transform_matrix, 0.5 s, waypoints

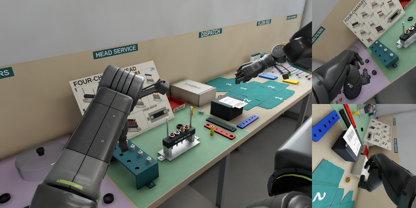R 540 -517 985, 65 -17 -74, 25 97 -1, 12, tips 17 28 107, 18 66 108, 6 43 74, -10 41 66, -22 39 59. L 436 275 1051, 0 -1 -100, -99 17 0, 12, tips 18 -28 107, 17 -66 108, 7 -43 74, -10 -40 66, -22 -39 59. Base. Camera 7 508 1390, 69 -59 -43, -66 -75 -4
right matrix: -0.717 0.253 0.650 0.540 0.183 0.968 -0.174 -0.517 -0.673 -0.005 -0.740 0.985; gripper: 0.012; thumb: 0.017 0.028 0.107; index: 0.018 0.066 0.108; middle: 0.006 0.043 0.074; ring: -0.010 0.041 0.066; little: -0.022 0.039 0.059
left matrix: -0.169 -0.986 0.002 0.436 -0.986 0.169 -0.008 0.275 0.007 -0.003 -1.000 1.051; gripper: 0.012; thumb: 0.018 -0.028 0.107; index: 0.017 -0.066 0.108; middle: 0.007 -0.043 0.074; ring: -0.010 -0.040 0.066; little: -0.022 -0.039 0.059
base: 0.000 0.000 0.000

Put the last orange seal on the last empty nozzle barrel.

right matrix: -0.719 0.245 0.651 0.540 0.180 0.970 -0.166 -0.520 -0.671 -0.003 -0.741 0.984; index: 0.017 0.065 0.108; ring: -0.010 0.041 0.065; little: -0.021 0.039 0.059
left matrix: -0.169 -0.986 0.001 0.436 -0.986 0.169 -0.006 0.272 0.005 -0.002 -1.000 1.052; thumb: 0.018 -0.028 0.106; middle: 0.007 -0.044 0.073; ring: -0.010 -0.040 0.065
base: 0.011 -0.100 0.108
